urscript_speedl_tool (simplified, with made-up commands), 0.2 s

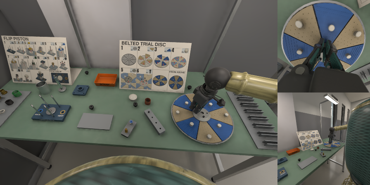R 301 547 403, 0 99 12, 83 -7 55, 8. Base. Head 17 47. Camera 602, 0 73 69, 100 0 0

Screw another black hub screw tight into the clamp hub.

speedl(in_tool([-0.004, -0.003, 0.040, 0.00, 0.00, 0.00]), a=5)
rq_move(255)
set_base([0.000, 0.000, 0.00])
set_head([0.00, 0.00])
